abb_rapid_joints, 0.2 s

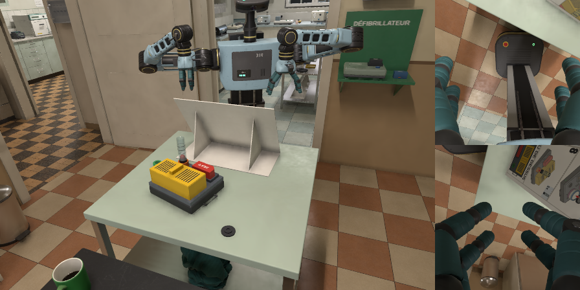R joints 118 93 -80 138 119 -115 55, 269 -315 276, 1 0 -100, 100 -6 1, 32, tips 19 -24 131, 19 24 131, -19 24 131, -19 -24 131. L joints 113 44 -87 126 -66 95 -6, 332 107 248, 0 0 -100, 0 -100 0, 112, tips 19 66 131, 19 -66 131, -19 -66 131, -19 66 131. Torso joints 706. Base. Camera 1518 -223 632, -88 2 -47, 5 100 -5
T_ROB_R: MoveAbsJ [118.0,93.0,-80.0,138.5,118.9,-114.8,55.3], vmax, fine, tool0;
T_ROB_R: g_MoveTo 31.7;
T_ROB_R: Set_thumb [18.8,-24.2,131.3];
T_ROB_R: Set_index [18.6,23.7,130.7];
T_ROB_R: Set_middle [-18.6,24.0,130.7];
T_ROB_R: Set_ring [-18.6,-23.8,130.9];
T_ROB_L: MoveAbsJ [112.7,43.7,-87.2,125.8,-65.8,95.1,-6.4], vmax, fine, tool0;
T_ROB_L: g_MoveTo 111.7;
T_ROB_L: Set_thumb [18.6,66.1,131.0];
T_ROB_L: Set_index [18.6,-66.0,131.1];
T_ROB_L: Set_middle [-18.6,-66.0,131.1];
T_ROB_L: Set_ring [-18.6,66.1,131.0];
Set_torso [706.3];
Set_base [0.0,0.0,0.0];

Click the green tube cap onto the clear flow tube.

T_ROB_R: MoveAbsJ [98.7,96.9,-61.1,139.2,119.1,-114.5,53.1], vmax, fine, tool0;
T_ROB_R: Set_middle [-18.6,23.2,130.6];
T_ROB_R: Set_ring [-18.6,-23.9,130.8];
T_ROB_L: MoveAbsJ [112.7,43.7,-87.3,125.9,-65.8,95.0,-6.3], vmax, fine, tool0;
